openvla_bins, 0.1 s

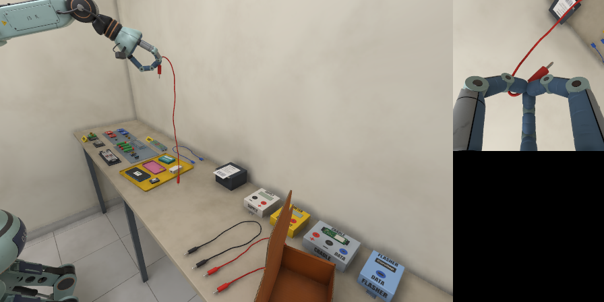R -236 -307 780, 72 43 54, -60 -1 80, 1, tips 0 -10 132, 5 3 129, -8 5 132. Base. Camera 629, 1 -90 -43

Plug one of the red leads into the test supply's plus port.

120 114 120 127 127 124 1 128 129 128 127 127 128 129 127 127 128 128 128
